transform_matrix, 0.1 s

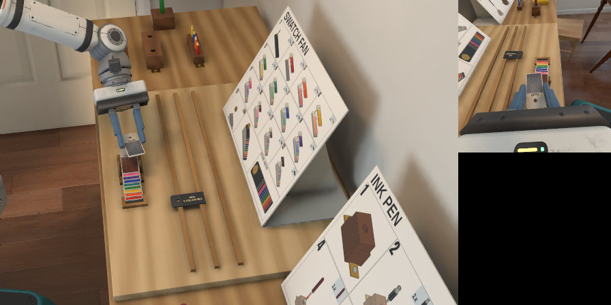R 546 50 83, 32 -68 -66, -91 -42 -2, 35. Camera 861 -1154 1003, -7 79 -61, 100 9 0
matrix: 0.265 -0.909 0.320 0.546 -0.609 -0.416 -0.675 0.050 0.747 -0.016 -0.664 0.083; gripper: 0.035

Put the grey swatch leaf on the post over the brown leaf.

matrix: 0.191 -0.952 0.238 0.540 -0.636 -0.304 -0.709 0.043 0.747 -0.016 -0.664 0.081; gripper: 0.025
